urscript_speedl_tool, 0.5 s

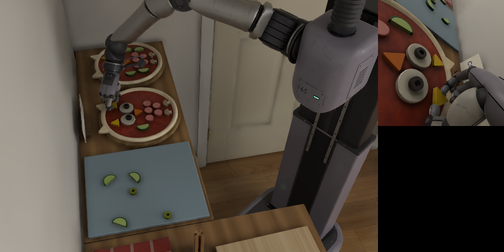R -239 959 1013, 0 100 0, -30 0 -95, 11, tips 15 23 90, 14 55 91, 5 38 53, -8 36 47. Base. Camera 987, 1 72 69, 100 -1 0

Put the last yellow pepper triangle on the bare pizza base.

speedl(in_tool([0.000, 0.001, 0.014, 0.00, 0.00, 0.00]), a=5)
rq_move(255)
set_thumb([0.000, 0.000, 0.000])
set_index([0.000, 0.000, 0.000])
set_middle([0.000, 0.000, 0.000])
set_ring([0.000, 0.000, 0.000])
set_base([0.000, 0.000, 0.000])
